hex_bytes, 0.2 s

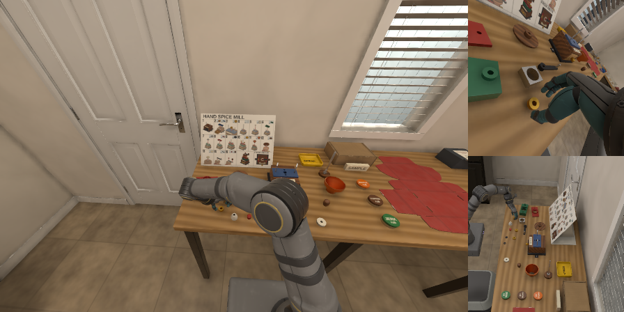R -53 592 390, 0 100 0, 90 0 44, 41, tips 13 13 104, 20 66 105, 5 67 105. Base. Camera 630, 0 63 78, 100 0 0

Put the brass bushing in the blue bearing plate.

81A7FC8618008008009728018298018007D280080C7D4801800800800
